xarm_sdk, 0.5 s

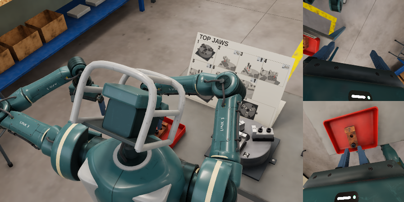R 380 106 83, 1 0 -100, -21 -98 -1, 26. L 318 358 154, -1 0 -100, 0 100 0, 110. Base. Camera -411 -312 1054, 64 34 -68, 39 -92 -9
right.set_servo_cartesian([380.2, 106.0, 83.1, -179.6, -0.4, -11.9])
right.set_gripper_position(199)
left.set_servo_cartesian([318.3, 358.0, 153.6, -179.9, -0.3, 180.0])
left.set_gripper_position(850)
base.move(0.0, 0.0, 0.0)

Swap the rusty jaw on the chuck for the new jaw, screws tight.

right.set_servo_cartesian([380.6, 104.9, 62.8, -179.6, 0.1, -11.4])
base.move(-0.1, -0.1, 0.0)
